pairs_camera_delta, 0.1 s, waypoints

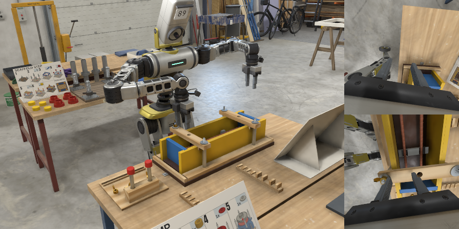R 50 44 1473, 6 91 40, 66 26 -71, 53. L 452 -168 1823, 5 92 39, 45 32 -83, 50. Base. Camera 1604, -5 -92 -39

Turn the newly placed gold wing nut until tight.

R: position x=-29 y=+4 z=-4 rotation rx=-0.2 ry=+0.7 rz=+0.3 grip=-1 | L: position x=+0 y=+0 z=+0 rotation rx=+0.0 ry=+0.4 rz=+0.2 | base forward=+0 left=+0 turn_left=+0.0
